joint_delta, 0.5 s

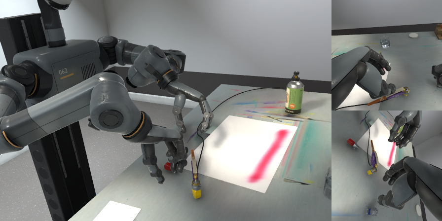R joints 50 64 -29 94 97 -75 -48, 635 -245 158, 21 -4 -98, 23 97 1, 36, tips 16 20 124, 26 73 124, 6 73 125, -13 40 66. L joints 74 30 -62 102 37 -90 116, 623 -85 189, 20 -40 -89, -88 -47 2, 34, tips 17 -22 123, 26 -72 125, 6 -72 125, -15 -72 121. Torso joints 520. Camera 937 -700 545, -50 77 -40, 86 50 -9

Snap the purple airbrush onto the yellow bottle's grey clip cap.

done
